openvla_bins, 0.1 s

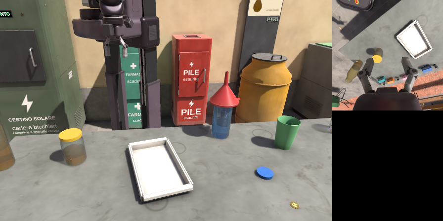R -175 -194 785, 0 90 44, 92 18 -35, 58. Camera 520, 0 -90 -44

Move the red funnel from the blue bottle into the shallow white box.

147 127 129 126 119 124 201
